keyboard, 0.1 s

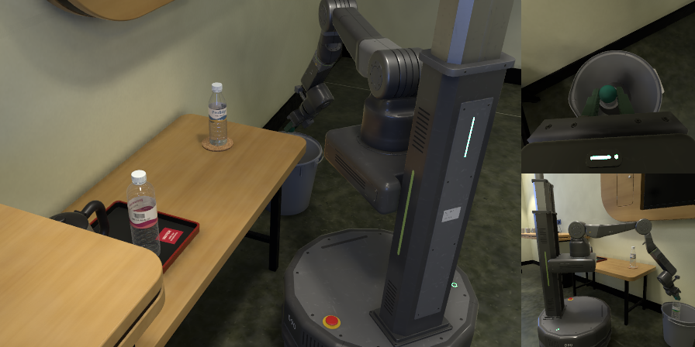R 134 1034 1987, -42 78 46, 74 0 67, 30. Camera 1408, 1 53 85, 100 -2 0

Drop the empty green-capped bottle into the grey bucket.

> d1 f7 w2 x30
